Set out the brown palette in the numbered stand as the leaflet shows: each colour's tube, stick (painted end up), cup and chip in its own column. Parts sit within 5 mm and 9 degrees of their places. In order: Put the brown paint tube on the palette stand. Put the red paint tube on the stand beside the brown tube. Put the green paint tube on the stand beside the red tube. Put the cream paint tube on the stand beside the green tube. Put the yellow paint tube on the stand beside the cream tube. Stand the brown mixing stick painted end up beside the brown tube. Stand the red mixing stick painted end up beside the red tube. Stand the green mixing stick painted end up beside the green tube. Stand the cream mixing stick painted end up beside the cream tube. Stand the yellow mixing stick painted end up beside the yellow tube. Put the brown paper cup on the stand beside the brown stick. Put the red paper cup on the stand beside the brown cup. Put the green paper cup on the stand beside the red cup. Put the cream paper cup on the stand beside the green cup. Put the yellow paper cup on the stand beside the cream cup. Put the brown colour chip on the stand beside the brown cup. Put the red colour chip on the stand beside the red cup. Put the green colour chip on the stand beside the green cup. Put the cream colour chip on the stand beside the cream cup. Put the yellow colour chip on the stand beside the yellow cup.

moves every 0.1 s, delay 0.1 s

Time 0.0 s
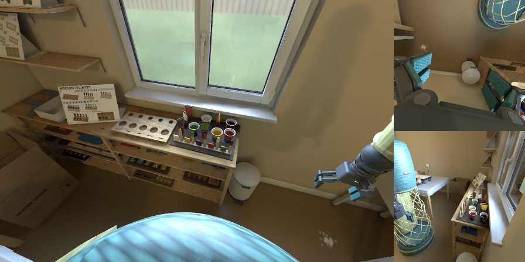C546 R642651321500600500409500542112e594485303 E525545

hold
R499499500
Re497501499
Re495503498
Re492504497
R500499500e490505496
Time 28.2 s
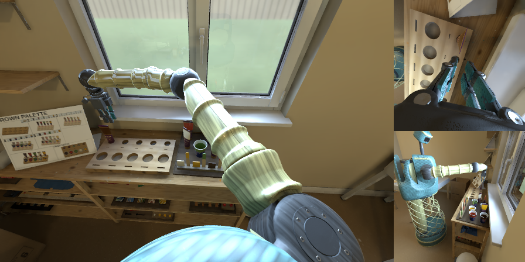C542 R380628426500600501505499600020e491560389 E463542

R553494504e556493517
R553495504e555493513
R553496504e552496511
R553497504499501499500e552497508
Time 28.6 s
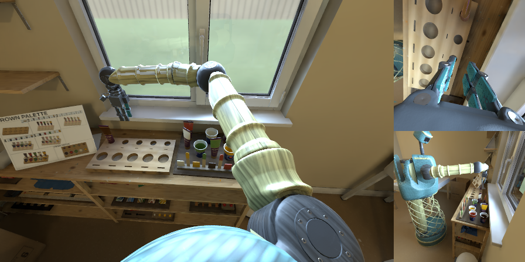C542 R402626428500600501504499600028e516557397 E463542

R553497505
R553497505
R554499504
R554499505
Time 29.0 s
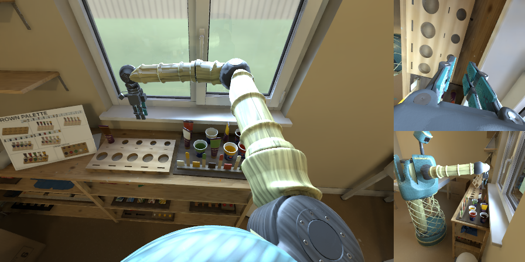C542 R425625430500600501505499600028e539555400 E463542

R553499505
R553500504
R553500504e549506494
R553500504499501500500
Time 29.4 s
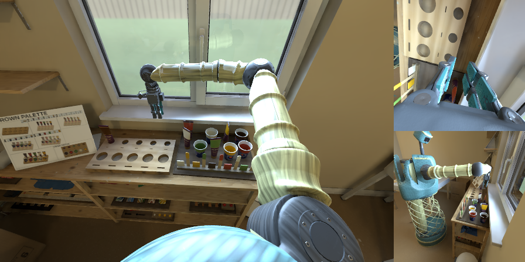C542 R448624432500600501505499600028e561555398 E463542

R554502504
R553503505
R553505504
R548508503
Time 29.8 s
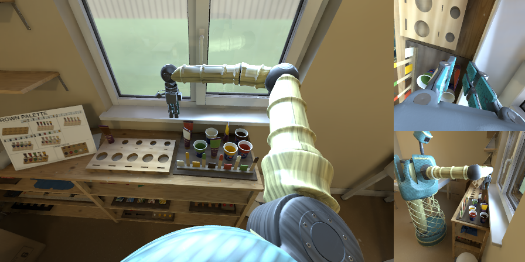C542 R471626434499600500506500600028e583558394 E463542

R541510503
R530511503
R517512501
R506510500500500499500
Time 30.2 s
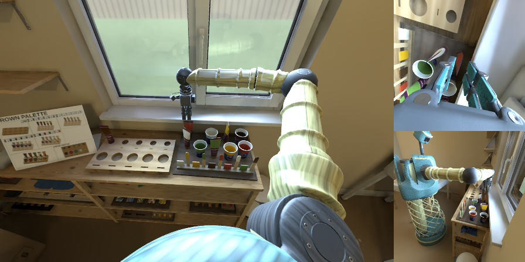C542 R488630436499600500506500600028e598561389 E463542

R500507500
R499503500
R500501499
hold
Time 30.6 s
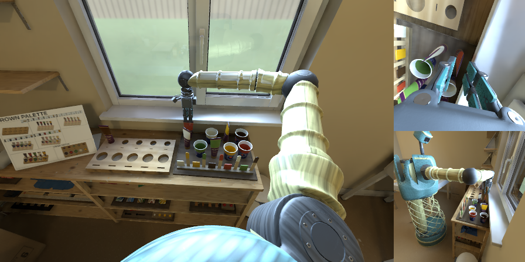C542 R488633436500600500506500600028e599562388 E463542

hold
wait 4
R498499499
hold
hold
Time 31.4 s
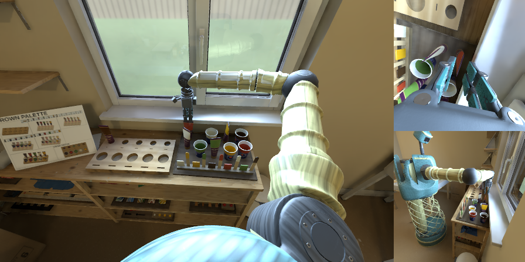C542 R488633436500600500506500600028e598562388 E463542

hold
R499505500500501500488e499505501
R497511500500502500500
R497516500
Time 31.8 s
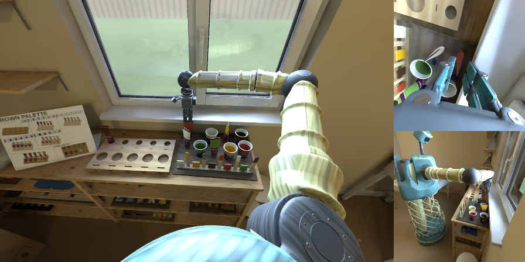C542 R488634436500600500507500600023e598562389 E463542

R498517500
R500513499
R500508499
hold
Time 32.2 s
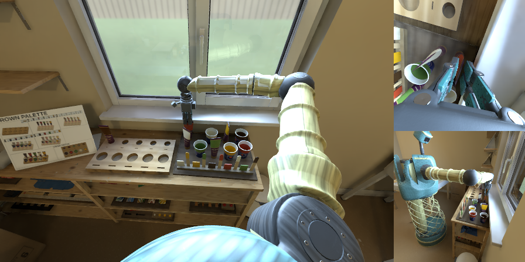C542 R487641436500600500508500600016e597564389 E463542

hold
R500499499500500500484
hold
hold
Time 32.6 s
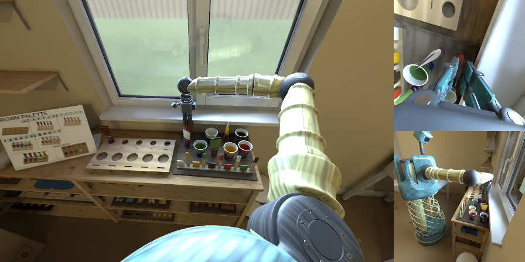C542 R487641436500600500508500600015e597565389 E463542

R499500500
hold
hold
hold
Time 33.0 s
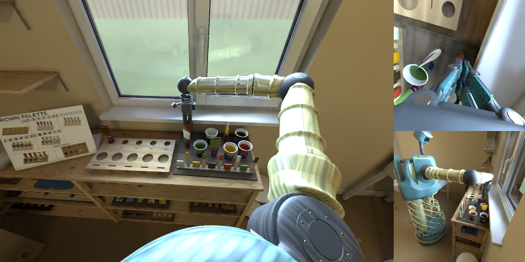C542 R487641436500600500508500600003e597565389 E463542

R499492499
R495484499
R482479497
R468478495
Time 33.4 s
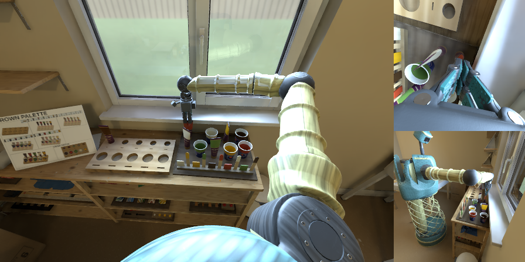C542 R487638436500600500508500600003e597564389 E463542

R456480494e467492512
R451484494
R449488494
R448489493501499501500
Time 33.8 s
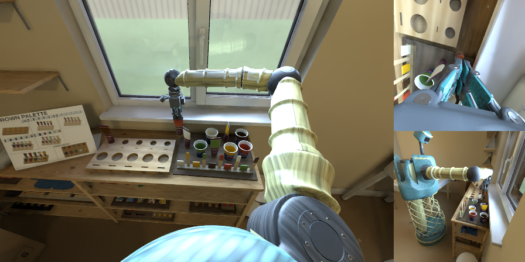C542 R470631434501600499508501600003e583560394 E463542

R447491493
R447492493500499500500
R447493493500499500500e451498507
R448494493
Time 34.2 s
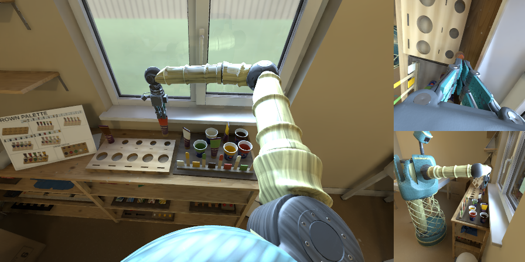C542 R447627431500600499507501600003e562556398 E463542

R448495493
R448494493
R447495493501499501500
R447496493
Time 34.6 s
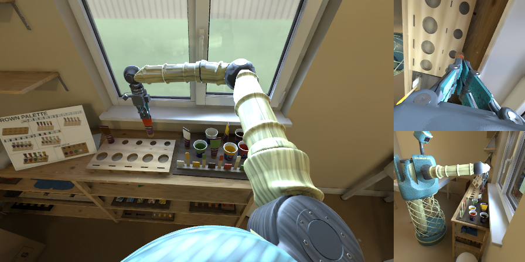C542 R425625428500600499506501600003e541555400 E463542

R448498493500499500500
R449500493500499500500
R449503493e451509491
R453506494e454511490
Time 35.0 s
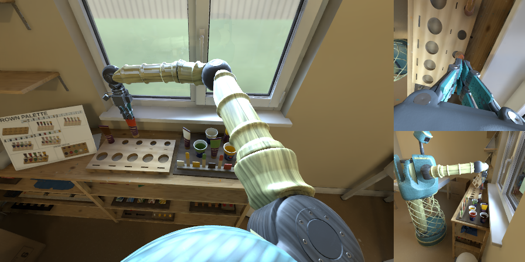C542 R402624425500600499505501600003e519555397 E463542

R464510495e463509491
R476513497
R489513499
R498510501
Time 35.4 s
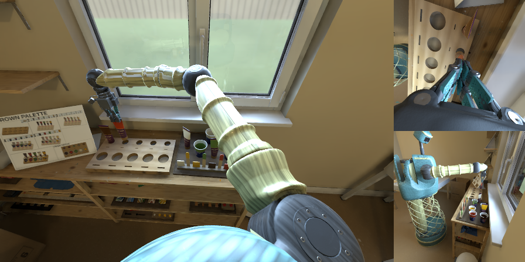C542 R387627423500600499504501600003e502560393 E463542

R501507500
R501504499
hold
R500500500
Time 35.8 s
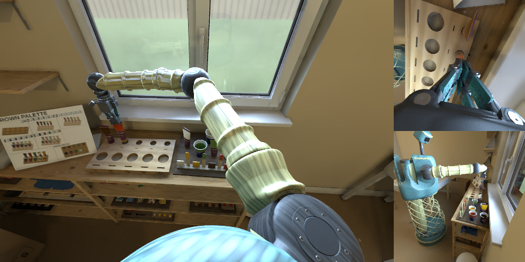C542 R385632423500600499504501600003e501561393 E463542

hold
hold
R500499499
hold
hold
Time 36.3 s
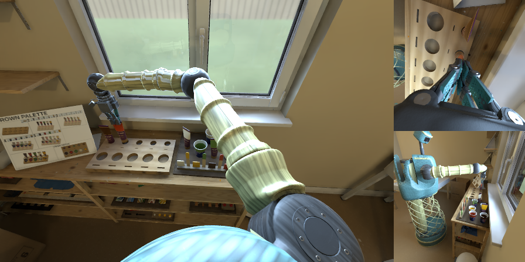C542 R385632423500600499504501600003e501561393 E463542

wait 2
R499506499
R499512499
R499517500
R500516500
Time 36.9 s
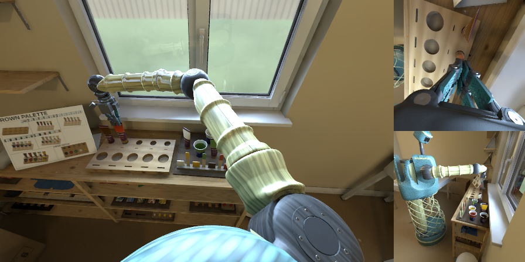C542 R385635423500600499504501600003e501563393 E463542

R500512499
R500507499
R500503500
hold
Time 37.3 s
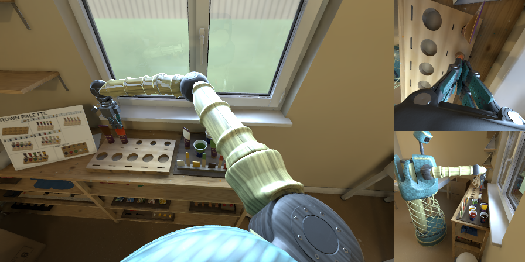C542 R385640423500600499504501600003e500565393 E463542

hold
hold
hold
R500500499501500500514
hold
